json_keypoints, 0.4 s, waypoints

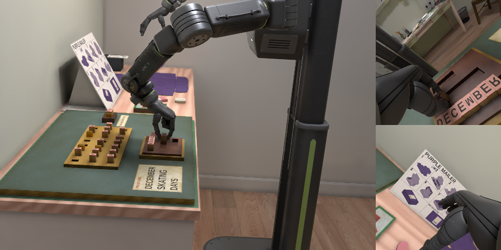R 475 -353 1100, 0 0 -100, 100 0 0, 81, tips 13 -10 103, 18 89 104, 3 90 105, -11 90 102, -24 88 86. L 398 220 851, -1 0 -100, 100 0 -1, 6, tips 13 -26 104, 13 -51 105, 5 -38 53, -8 -36 47, -18 -35 43. Base. Camera 359 1654 1343, -2 -95 -30, -100 0 6
{"right": {"points": [475.7, -352.7, 1220.2, 425.2, -352.6, 1100.3, 525.8, -352.6, 1100.1], "thumb": [12.5, -10.4, 103.3], "index": [17.7, 89.0, 104.3], "middle": [3.3, 89.6, 105.3], "ring": [-10.5, 89.9, 102.2], "little": [-23.7, 87.8, 85.8]}, "left": {"points": [399.4, 219.8, 971.4, 411.5, 219.8, 851.3, 385.4, 219.7, 851.5], "thumb": [13.1, -25.8, 104.1], "index": [13.0, -51.4, 105.2], "middle": [5.4, -37.7, 53.1], "ring": [-8.2, -36.4, 46.9], "little": [-18.2, -35.2, 43.0]}, "base": [0.0, 0.0, 0.000]}

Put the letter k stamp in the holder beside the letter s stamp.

{"right": {"points": [475.9, -353.0, 1220.1, 425.4, -352.8, 1100.2, 526.0, -352.8, 1100.0]}, "left": {"points": [399.1, 218.5, 970.9, 411.5, 218.5, 850.8, 384.9, 218.4, 851.0], "thumb": [13.2, -24.7, 104.2], "index": [12.9, -52.5, 105.3], "middle": [5.4, -37.2, 53.7], "ring": [-8.2, -36.5, 46.5], "little": [-18.0, -35.3, 43.1]}, "base": [0.1, -0.2, 0.000]}
